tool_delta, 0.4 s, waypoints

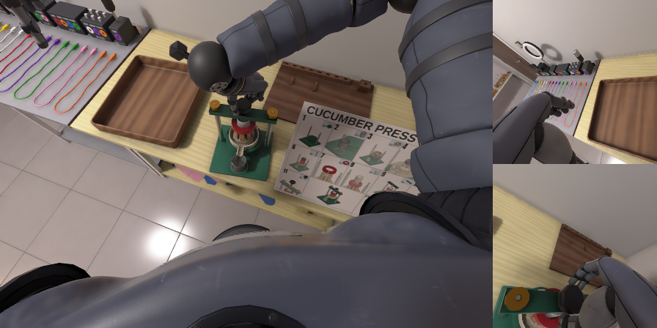R -8 429 365, 0 100 0, 58 0 81, 43, tips 15 16 124, 24 75 125, 6 75 125, -10 43 56, -22 42 51. L -367 223 375, 0 100 1, 46 1 -89, 96, tips 15 12 123, 21 -106 124, 4 -106 125, -13 -107 122, -28 -104 102. Base. Head -12 66. Camera 654, 0 91 41, 100 0 0

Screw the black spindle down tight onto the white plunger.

R500500500500499406509t500495500i500505500m500505500r500497506l501498504 L500500500 B500500500
